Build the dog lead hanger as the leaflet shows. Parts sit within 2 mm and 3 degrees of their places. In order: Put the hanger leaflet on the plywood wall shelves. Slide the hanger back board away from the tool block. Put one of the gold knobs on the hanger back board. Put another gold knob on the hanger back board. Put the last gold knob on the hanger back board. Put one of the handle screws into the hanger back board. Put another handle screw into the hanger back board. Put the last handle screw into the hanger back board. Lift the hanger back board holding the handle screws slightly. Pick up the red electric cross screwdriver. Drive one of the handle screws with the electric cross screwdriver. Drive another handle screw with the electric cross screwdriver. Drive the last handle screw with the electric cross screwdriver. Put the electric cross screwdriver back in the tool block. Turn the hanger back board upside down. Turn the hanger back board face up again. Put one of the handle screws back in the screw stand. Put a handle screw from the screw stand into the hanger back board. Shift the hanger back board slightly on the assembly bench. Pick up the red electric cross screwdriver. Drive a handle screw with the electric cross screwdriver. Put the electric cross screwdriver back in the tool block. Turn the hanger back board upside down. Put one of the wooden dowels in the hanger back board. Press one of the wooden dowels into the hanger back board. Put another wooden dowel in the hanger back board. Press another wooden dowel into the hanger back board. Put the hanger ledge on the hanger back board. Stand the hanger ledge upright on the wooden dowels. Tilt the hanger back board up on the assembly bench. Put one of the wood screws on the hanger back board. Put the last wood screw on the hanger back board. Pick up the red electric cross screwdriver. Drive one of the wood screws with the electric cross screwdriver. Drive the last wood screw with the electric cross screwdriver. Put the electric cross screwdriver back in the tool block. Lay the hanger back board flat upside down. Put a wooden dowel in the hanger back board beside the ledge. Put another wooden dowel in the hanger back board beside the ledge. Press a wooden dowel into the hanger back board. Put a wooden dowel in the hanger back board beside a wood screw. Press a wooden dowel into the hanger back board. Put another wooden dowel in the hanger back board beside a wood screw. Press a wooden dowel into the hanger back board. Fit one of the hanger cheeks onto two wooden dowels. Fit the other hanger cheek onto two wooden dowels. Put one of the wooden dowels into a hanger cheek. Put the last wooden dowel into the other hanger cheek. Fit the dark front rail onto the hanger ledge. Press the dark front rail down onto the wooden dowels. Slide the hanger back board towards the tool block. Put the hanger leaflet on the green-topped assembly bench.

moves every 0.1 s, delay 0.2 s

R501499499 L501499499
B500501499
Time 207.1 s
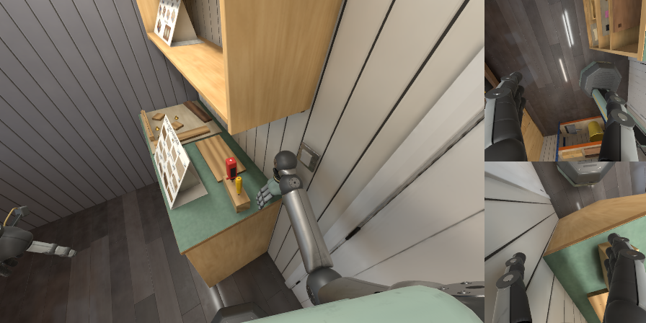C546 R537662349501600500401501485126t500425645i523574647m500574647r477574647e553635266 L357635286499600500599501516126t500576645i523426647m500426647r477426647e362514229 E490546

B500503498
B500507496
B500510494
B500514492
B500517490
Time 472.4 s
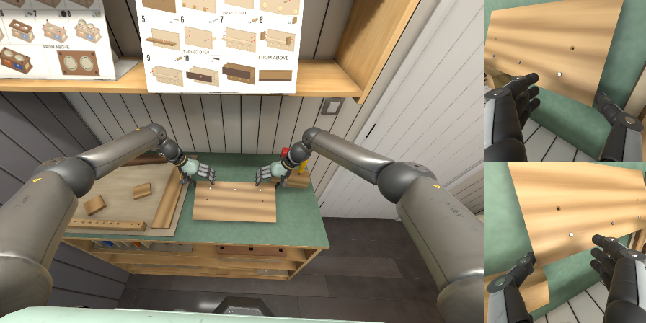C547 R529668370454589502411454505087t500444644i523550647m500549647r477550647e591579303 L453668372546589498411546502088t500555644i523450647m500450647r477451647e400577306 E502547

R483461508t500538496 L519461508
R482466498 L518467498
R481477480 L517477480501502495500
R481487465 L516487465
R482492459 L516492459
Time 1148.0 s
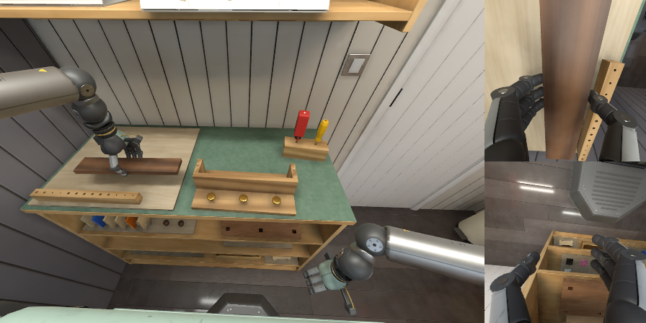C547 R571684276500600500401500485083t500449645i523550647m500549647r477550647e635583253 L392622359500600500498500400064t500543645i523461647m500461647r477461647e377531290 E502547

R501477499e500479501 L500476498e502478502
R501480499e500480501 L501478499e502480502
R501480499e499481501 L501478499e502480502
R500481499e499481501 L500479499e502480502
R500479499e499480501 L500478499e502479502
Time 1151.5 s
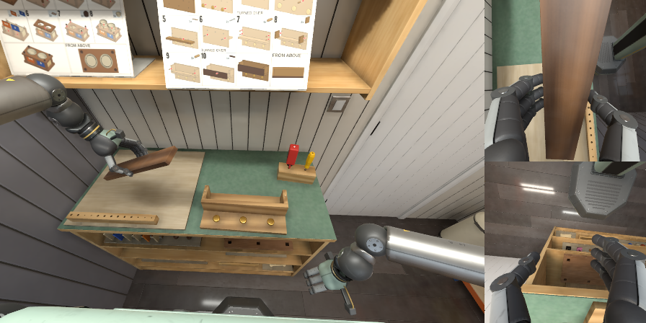C547 R571684276500600500401500485083t500449645i523550647m500549647r477550647e635582253 L401619357550587497482508402064t500543645i523461647m500461647r477461647e370537285 E502547

L510495497501506483500e509504512
L510495496501506482500e511507514
L511495496500506482500e513509517
L511495496501506482500e514509517
L511496496501506483500e514510516
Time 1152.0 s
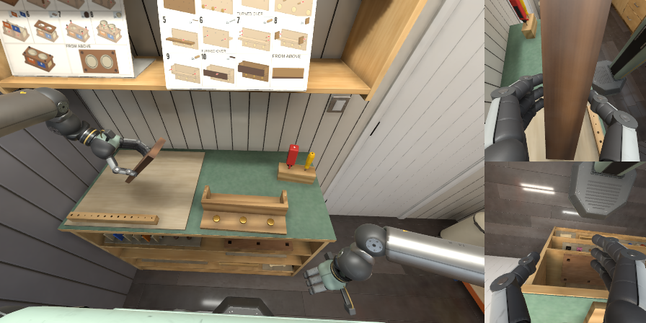C547 R571685276500600500401500485083t500449645i523550647m500549647r477550647e635582253 L406617355575566491474516405064t500543645i523461647m500461647r477461647e373541289 E502547

L510495496501506483500e513511516
L510495496501506483500e513514514
L511495497501506483500e510516510
L510496496500506484500e506518508
L509496495500505485500e504519504
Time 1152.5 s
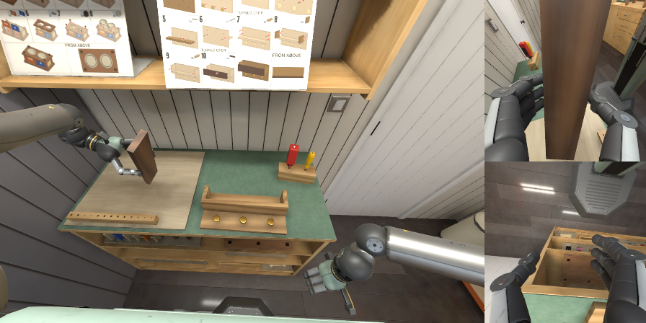C547 R571684276500600500401500485083t500449645i523550647m500549647r477550647e635582253 L412614354590540482470527408064t500543645i523461647m500461647r477461647e379545296 E502547

L507497496500504489500e502516502
L505497498501502492500
L502497498
L501498498500500499500
hold
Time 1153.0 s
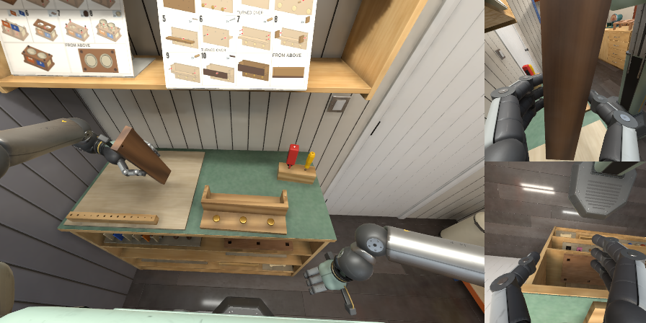C547 R571684276500600500401500485083t500449645i523550647m500549647r477550647e635582253 L416613353595520475469534411064t500543645i523461647m500461647r477461647e380553297 E502547

hold
L505500498504501501500e499499499
L510502498508503502500e497497497
L514503499512505503500e498495498
L518505499515506503500
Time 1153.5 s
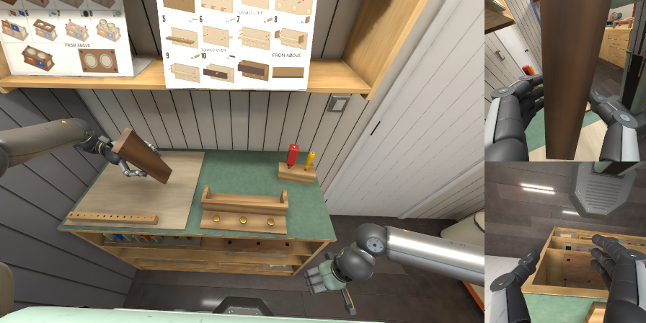C547 R571684276500600500401500485083t500449645i523550647m500549647r477550647e635582253 L417614353594522475468537413064t500543645i523461647m500461647r477461647e380553297 E502547

L520505499516506504500
L520505499516507504500
L519506498517507504500
L520506498517507504500
L519505498517506504500
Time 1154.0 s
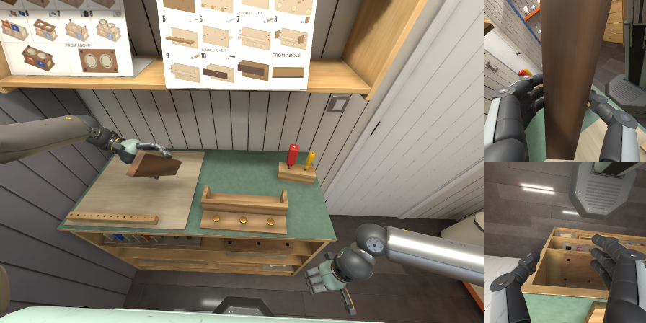C547 R571684276500600500401500485083t500449645i523550647m500549647r477550647e635582253 L425617353590534472457554428064t500543645i523461647m500461647r477461647e379549296 E502547

L519505499517506504500
L519506499516507505500
L519506498516507505500
L520506498517507504500e501496500
L519506498516508504500e502500503
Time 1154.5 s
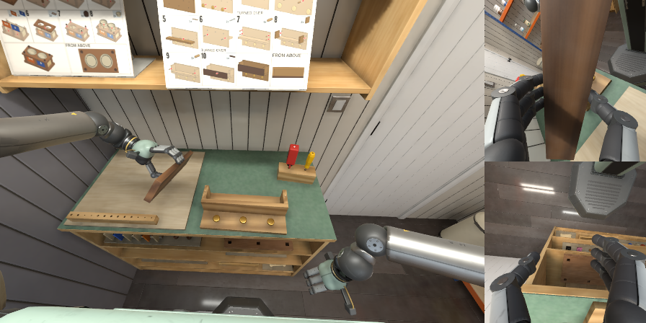C547 R571684276500600500401500485083t500449645i523550647m500549647r477550647e635582253 L435622353583549474445569454064t500543645i523461647m500461647r477461647e378544295 E502547

L518505498515509504500e505499505
L518505499515509504500e505498505
L518505499515509505500e506500504
L517506498514510505500e507499506
L517505498514511505500e508497507
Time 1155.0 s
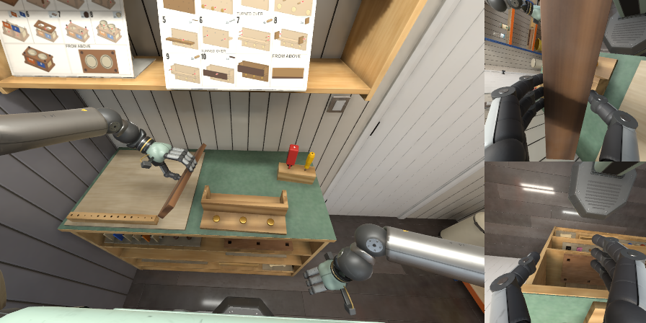C547 R571684276500600500401500485083t500449645i523550647m500549647r477550647e635582253 L446627353574564479433574488064t500543645i523462647m500462647r477462647e379543296 E502547

L517504499513511505500e511495509
L518505498513512505500e510498509
L517505499513512505500
L517505498512513506500
L517504499512513506500
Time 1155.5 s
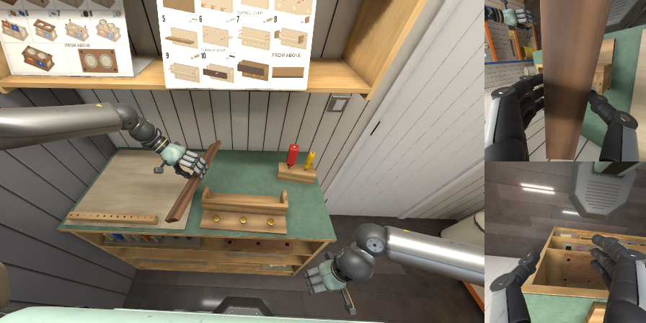C547 R571684276500600500401500485083t500449645i523550647m500549647r477550647e635582253 L456630353563575481428566521064t500543645i523462647m500462647r477462647e382541299 E502547

L517505498511513505500
L517505498511513505500e515497511
L517505499511514506500e516500512
L517506499511514506500
L518506498509514506500
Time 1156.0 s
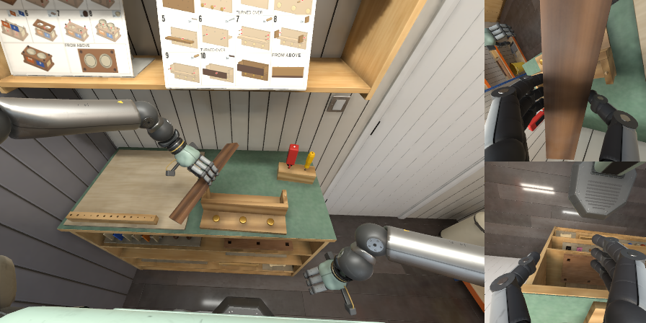C547 R571684276500600500401500485083t500449645i523550647m500549647r477550647e635582253 L464634353552584484430552549064t500543645i523462647m500462647r477462647e389538304 E502547

L518506498509514506500
L519506499508515506500
R499499501 L519506499508516506500
R495495507500501500500 L519506499507515506500
R491490516500502501500 L520507498507515507500e531502513
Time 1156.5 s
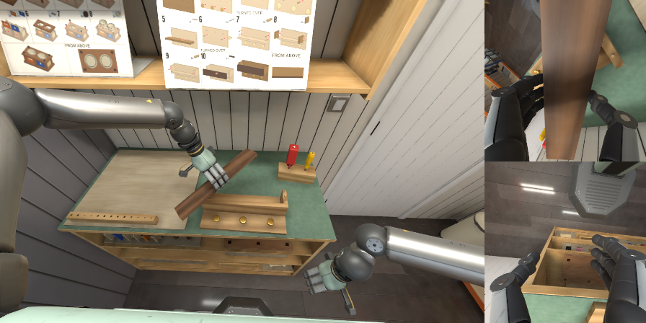C547 R571684276500600500401500485083t500449645i523550647m500549647r477550647e635582253 L474639353536592487444532577064t500543645i523462647m500462647r477462647e401536311 E502547

R486485525500503501500 L520507499506516507500
R483481531500504501500 L520507499505516507500
R480478536500504501500e484495538 L521507499506516507500
R479477538500504501500e482484545 L520507499506516506500
R478476541500505501500e480477547 L520507498505516507500
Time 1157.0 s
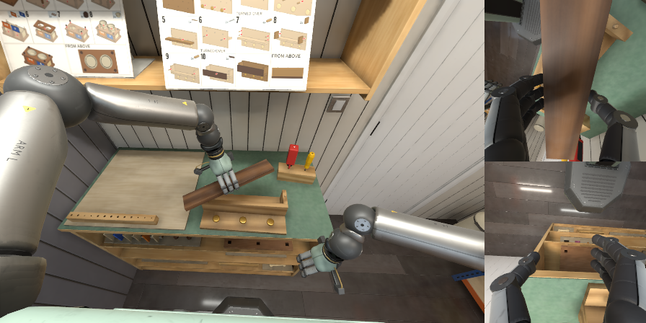C547 R566679286498600500401498490083t500449645i523550647m500549647r477550647e631583261 L484643353522597489464518592064t500543645i523462647m500462647r477462647e418535317 E502547

R479477539500506501500e480473543 L519507498505515507500e537505506
R478476541500506501500e478469541 L521507497506516507500e536509504
R479476539500505501500e477469536 L520509499506516506500
R479476539500504501500e477476530 L517515504505513505500
R479478537500504501500e477480526 L512522507503510504500e529525502
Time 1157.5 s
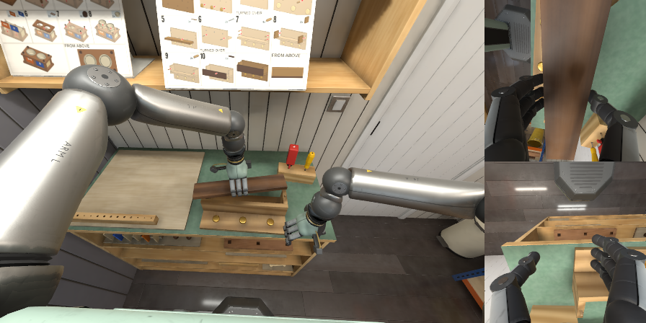C547 R554666308496600500400496499083t500449645i523550647m500549647r477550647e621571283 L495648353507600495492506600064t500543645i523462647m500461647r477461647e438536319 E502547

R481480533500504501500e478480522 L507522507502506503500e521528501
R484484527500503501500e482485517 L502516507e512519501
R488488519500502501500 L499508503e506509500
R492491511 L499501499
R496494505
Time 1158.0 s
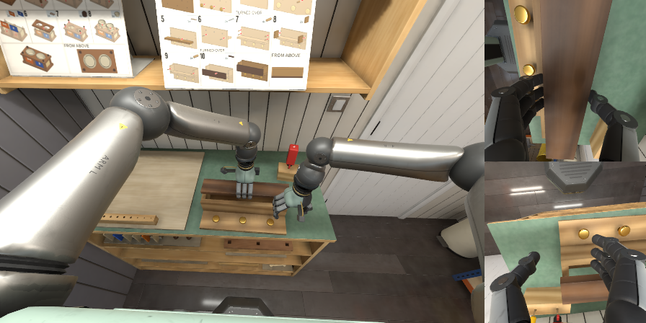C547 R545656327494600500400494506083t500449645i523550647m500549647r477550647e610559296 L501659356499600499508501600064t500543645i523461647m500461647r477461647e450545319 E502547

hold
hold
hold
hold
hold
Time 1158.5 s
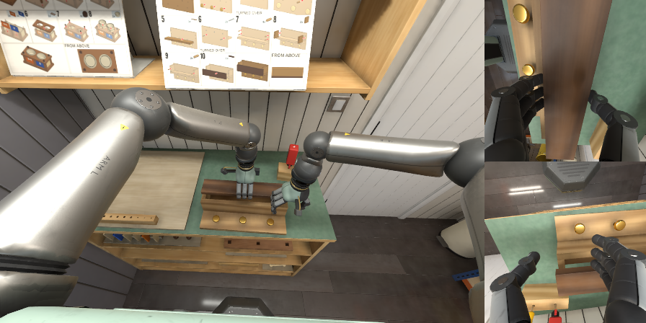C547 R543653331493600500401493507083t500449645i523550647m500549647r477550647e608558298 L502659357500600500507500600064t500543645i523461647m500461647r477461647e451545320 E502547

hold
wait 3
L498498499
R497499498 L497498499
L497498499
hold
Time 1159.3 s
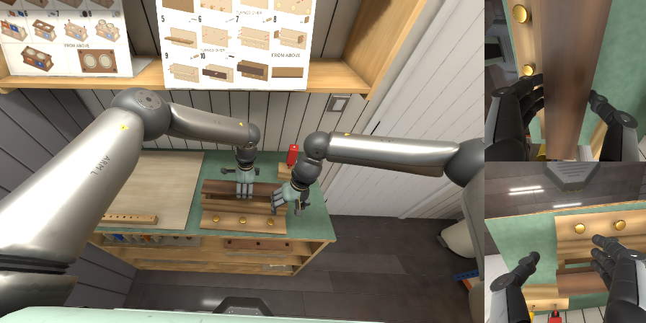C547 R543653331493600500401493507083t500449645i523550647m500549647r477550647e608558298 L501659357500600500507500600064t500543645i523461647m500461647r477461647e451545320 E502547

hold
R499499499
L499499498
L498501492
L497503487
L496503485500500499500
L497503485
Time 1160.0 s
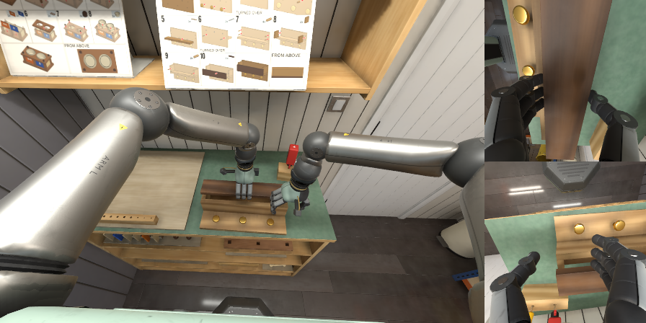C547 R542653331493600500401493507083t500449645i523550647m500549647r477550647e608558298 L501659357500600500507500600064t500543645i523462647m500462647r477462647e450545320 E502547

L498501491
L499499496
hold
hold
hold
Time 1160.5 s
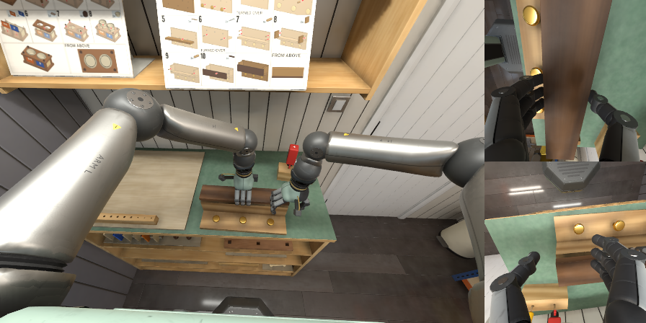C547 R543653331493600500401493507083t500449645i523550647m500549647r477550647e608558298 L500662351500600500507500600064t500543645i523461647m500461647r477461647e447546320 E502547

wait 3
L500499498
hold
L500500499
L499500499
L499500498
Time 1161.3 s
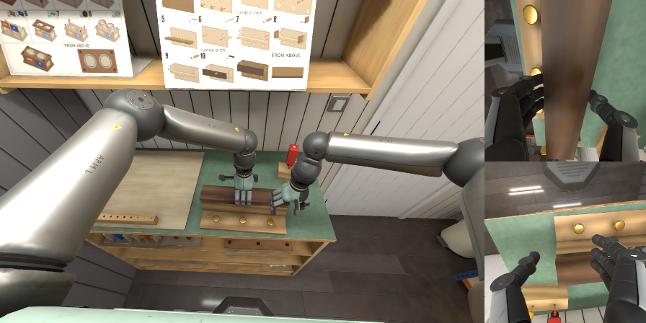C547 R542653331493600500401493507083t500449645i523550647m500549647r477550647e608558298 L500662351500600500507500600064t500543645i523461647m500461647r477461647e447546320 E502547

L499501499
L499501499
L499501499
L499501498
L499501498
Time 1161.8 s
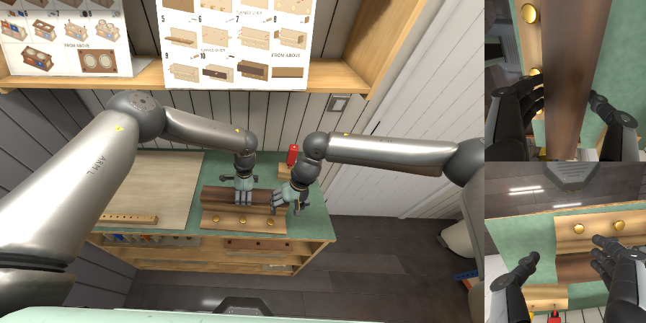C547 R542653331493600500401493507083t500449645i523550647m500549647r477550647e608558298 L500663351500600500507500600064t500543645i523461647m500461647r477461647e447547320 E502547

L499500498
L499500498
hold
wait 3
R508498506500500499500
R517497514500500498500
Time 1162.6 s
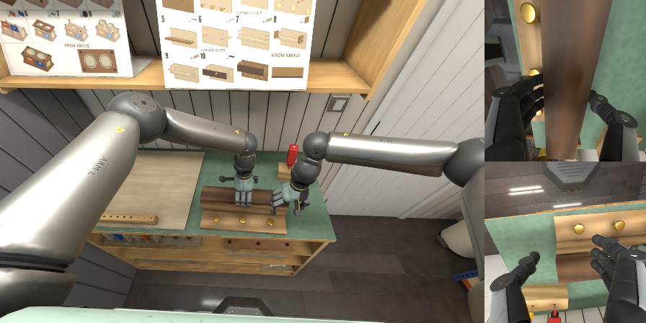C547 R542653331493600500401493507083t500449645i523550647m500549647r477550647e608558298 L500664351500600500507500600064t500543645i523462647m500462647r477462647e447548320 E502547

R523497520500500498500
R525498523500500497500e498490502
R521501522500500497500e494487504
R515504521501500497500e490493508
R510508518e490500507
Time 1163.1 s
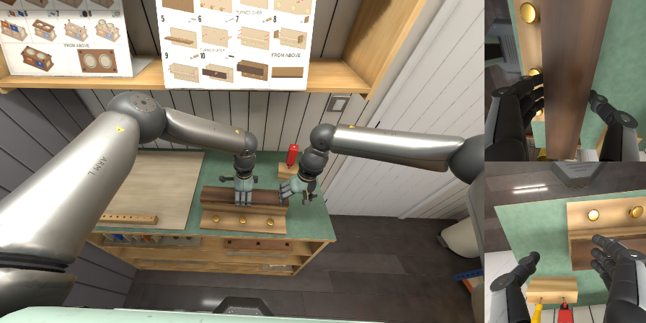C547 R553653340497600500400497507083t500449645i523550647m500549647r477550647e608555298 L500664351500600500507500600064t500543645i523462647m500462647r477462647e447547320 E502547

R507509514500500498500
R504509509 L499500498
R501510504 L499501498
R500510501 L499502498
R500509499 L499503498
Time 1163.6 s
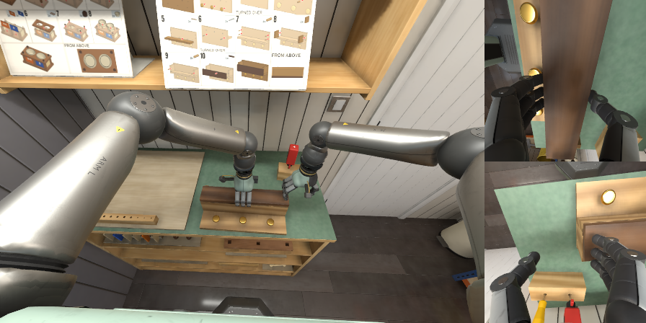C547 R558658348500600499400500507083t500449645i523550647m500549647r477550647e604555300 L500664351500600500507500600064t500543645i523462647m500462647r477462647e447547320 E502547

R499510499
R499512498m500501500
R499514498 L499501499
R500516498
R500517498m500503501r500502501
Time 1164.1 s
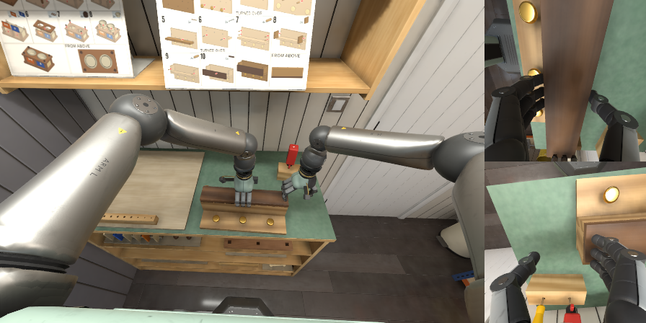C547 R558661349498600500400498507082t500449645i523549646m500549646r477549646e604557301 L500665351500600500507500600064t500544645i523462646m500462647r477462647e448549321 E502547

Ri500502501
hold
R500515498499501494500m500504502r500503502
Ri500503502
Rr500503502
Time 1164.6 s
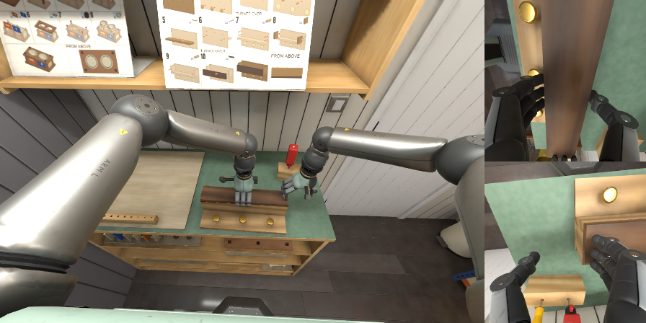C547 R558662350494600501400494507082t500449645i523549646m500548646r477549646e605558301 L500665352500600500507500600064t500544645i523462646m500463647r477463647e448549322 E502547

L499501499t500475496i500512498m500512498r500512498
Rm500504501r500503501 Lt500491500i500504500m500504500r500504500
Lt500501500i500499500m500499500r500499500
hold
Rm500505501r500504501 Li500499500m500499500r500499500
L499500501t500499500i500498500m500498500r500498500
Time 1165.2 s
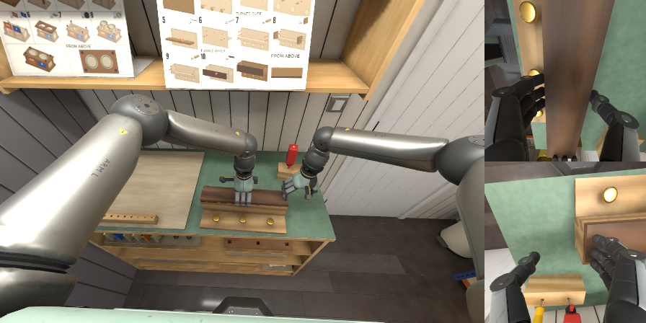C547 R558662351494600501400494507082t500449645i523550647m500549647r477549647e606558301 L500665352500600500507500600066t500546645i523462647m500462647r477462647e448549322 E502547

Lt500501500i500496500m500496500r500496500
Lt500505500i500491500m500491500r500491500
Lt500508500i500490500m500490500r500490500
hold
Lt500503501
Rm500505501 Lt500499500
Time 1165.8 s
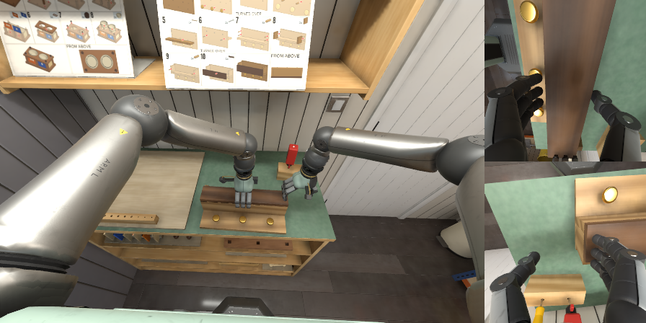C547 R558662351494600501400494507083t500449645i523550647m500550647r477550647e606558301 L500665352500600500507500600079t500551645i523454647m500454647r477454647e448549322 E502547

Lt500497500
Rm500506500r500504500
R498514498 L499498501
R498507498i500502500 L499489501
R498499498 L499479500
R497490498 L498477499
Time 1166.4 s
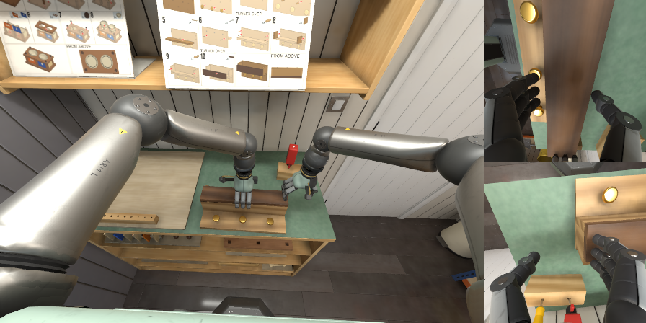C547 R558662350494600501400494507083t500449645i523551647m500550647r477550647e606558301 L500665352500600500507500600084t500552645i523451647m500451647r477451647e448549322 E502547

R497481498m500501500 L497480498500498500500
R498479497i500499500m500496500r500499500 L494486497500494499500
R499485497r500497500 L492491498500490498500
R499492498m500496500 L490496500499487498500
Ri500499500 L487498502499484498500
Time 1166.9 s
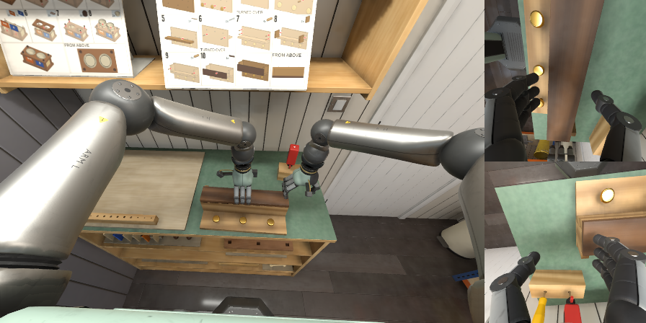C547 R558655349499600500400499508086t500449645i523551647m500553647r477553647e605554300 L499655351501600500501500600084t500552645i523451647m500451647r477451647e444542320 E502547

L486498503499482497500
L486497502499482497500
L486497501499482497500
L487497501499482497500
L486498501498482497500
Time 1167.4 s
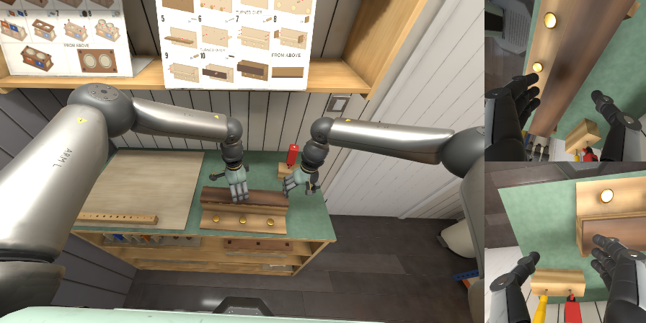C547 R558654349500600500400500508084t500449645i523551647m500551647r477551647e605553300 L493653352506600499474502596084t500552645i523451647m500451647r477451647e433543320 E502547

L487498501498483497500
L488498501498483498500
L489497502498483498500
L488497501497483497500
L488497501497482497500
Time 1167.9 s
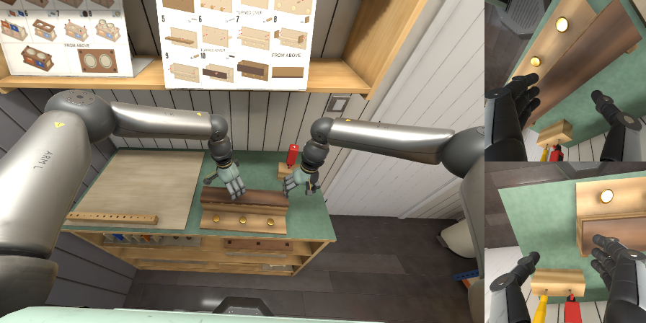C547 R558654349500600500400500508084t500449645i523551647m500550647r477551647e605554300 L486652354512599499441508581084t500552645i523451647m500451647r477451647e423546319 E502547

L488497501497482497500
L487497502497482497500
L487498502497482498500
L487498501497483498500
L487497501496483497500
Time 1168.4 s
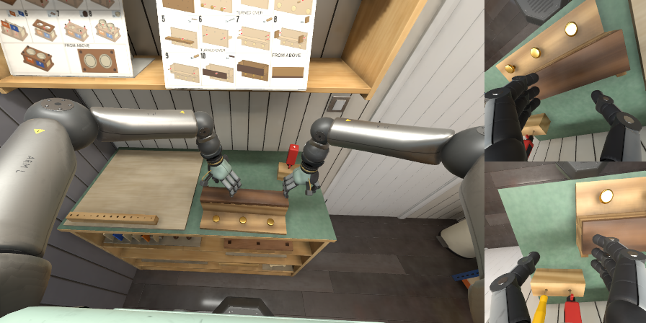C547 R558654349500600500400500508084t500449645i523551647m500550647r477551647e605554300 L480651355518598498419516556084t500552645i523451647m500451647r477451647e413549317 E502547

L486496502496483497500
L486496502496482497500e487503495
L486497501496483498500e489503496
L487499501496485498500e491503497
L489501501497487498500
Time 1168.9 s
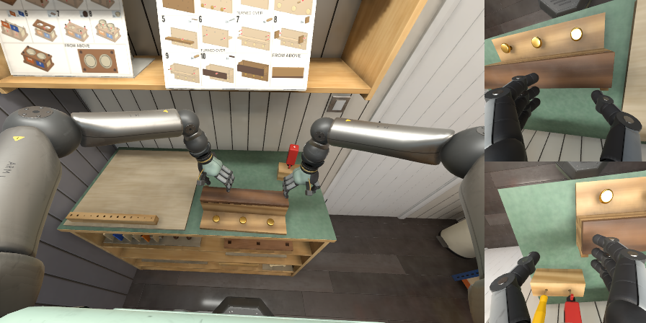C547 R558654349500600500400500508084t500449645i523551647m500550647r477551647e605554300 L474650356523597498407522529084t500552645i523451647m500451647r477451647e405551313 E502547

L494506500498491499500
L497511499499495499500
L499509499
hold
hold
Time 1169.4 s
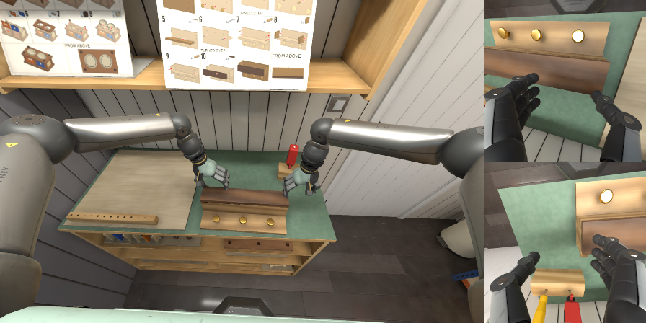C547 R558654349500600500400500508084t500449645i523551647m500550647r477551647e605554300 L469652357526597498404526508084t500552645i523451647m500451647r477451647e401554312 E502547

hold
hold
hold
L501499499
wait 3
L500504499
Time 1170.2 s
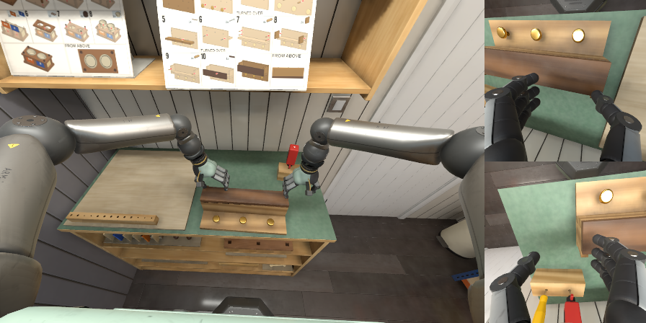C547 R558654349500600500400500508084t500449645i523551647m500550647r477551647e605554300 L470653357526597498404526508084t500552645i523451647m500451647r477451647e401555311 E502547

L500510499
L500512498
L499511498
L499510499
L500512499
L500515499
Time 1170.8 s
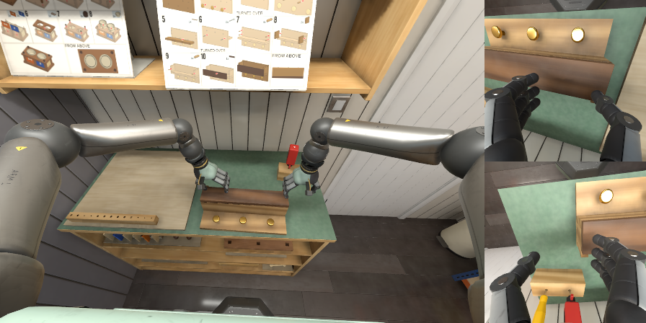C547 R558654349500600500400500508084t500449645i523551647m500550647r477551647e605554300 L469658357526597498404526508083t500552645i523451647m500451647r477451647e402557312 E502547

L501517499t500501501
L501517499
Lt500502502
hold
L500516498t500503502
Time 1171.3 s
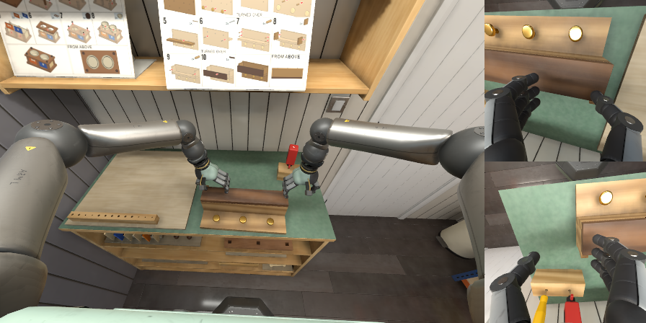C547 R558654350500600500400500508084t500449645i523551647m500550647r477551647e605554303 L469659359522597499403522507082t500550644i523451647m500451647r477451647e404558315 E502547

hold
Lt500504503
R498500500 L500514498
R493501494503499503500 L500504498
R488502487506498506500 L499494498t500504502
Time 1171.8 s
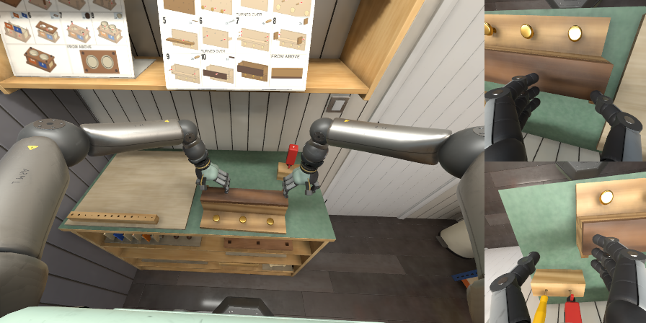C547 R558654350500600500400500508084t500449645i523551647m500550647r477551647e604554302 L469659359521598499402521507082t500550644i523451647m500451647r477451647e405558315 E502547

R486504479509498509500 L499486498t500504501
R486505473512497511500 L498479496t500502500
R488506468514496513500e535511466 L496481490502501496500t500499499
R489508469514496513500 L493488485504501496500t500498498e479495489
R488513470514497513500 L489494481506501496500e473496483
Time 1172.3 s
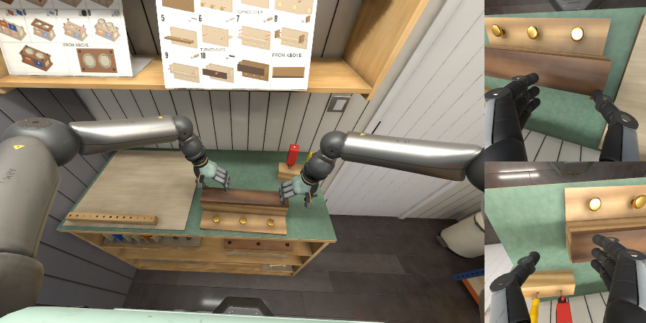C547 R553656340488599512401488503084t500449645i523551647m500550647r477551647e617557290 L469654357525597498404525508086t500554647i523451647m500451647r477451647e401555311 E502547

R487517472514497513500 L486498476508501494500t500499499
R486519473514496513500 L487501468511502492500
R486521473514496513500 L487502462514503491500
R489523476513498511500 L489510462515502491500
R493528480511498508500 L490522464515502490500
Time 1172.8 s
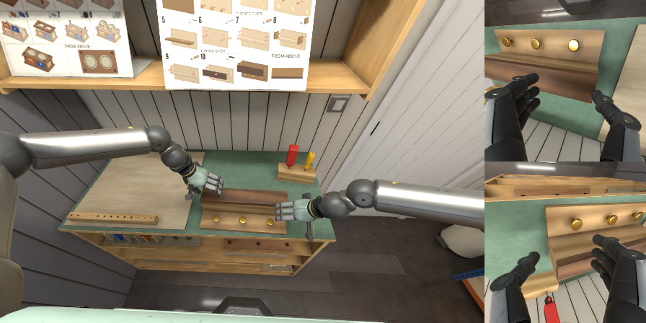C547 R545664327465587535406466491084t500449645i523551647m500550647r477550647e631566271 L464651346534593510407533514084t500552645i523451647m500451647r477451647e382556300 E502547

R496527488507499505500 L491533469515502490500
R498522496 L492539476515502491500
R499513500501499501500 L493542482513501493500e491522478
L494538488509500495500
L497531492505500497500
